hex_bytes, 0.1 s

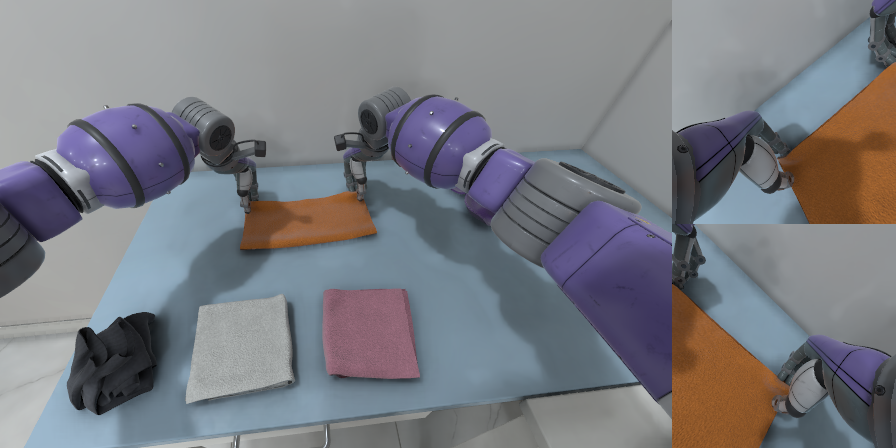R 49 424 516, 7 98 -20, -30 21 93, 22, tips 15 28 124, 21 65 125, 4 66 125, -13 66 122. L -190 421 472, 1 98 -21, 3 -21 -98, 31, tips 12 -29 124, 21 -68 129, 4 -83 125, -12 -86 122. Base. Head -6 46. Camera 1271, 0 72 70, 100 0 0

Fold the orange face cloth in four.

7FE8037D7800800800C4D8008008008008008008008008008008008007FF7FC7DC800800800A63800800800800800800800800800800800800800800800800800
